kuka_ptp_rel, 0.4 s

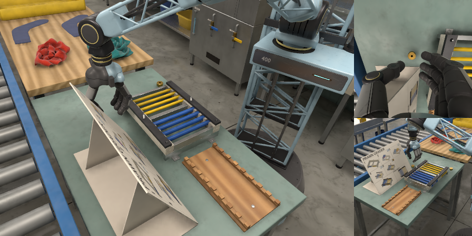R joints -2 62 -58 92 59 61 126, 666 -412 857, 0 -1 -100, -94 34 0, 38, tips 0 -33 175, 30 28 178, 0 28 177, -30 28 178. Torso joints 482. Base. Camera 1130 180 1415, -65 -42 -63, -58 81 5

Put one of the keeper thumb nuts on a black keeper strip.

PTP_REL {A1 0.78, A2 1.25, A3 1.10, A4 -0.70, A5 0.76, A6 -0.91, A7 -0.12}
GRIP(38.9)
SET_thumb({thumb_x 0.0, thumb_y -3.8, thumb_z 2.3})
SET_index({index_x 0.0, index_y 4.4, index_z 1.0})
SET_middle({middle_x 0.0, middle_y 3.9, middle_z 1.4})
SET_ring({ring_x 0.0, ring_y 3.9, ring_z 1.6})
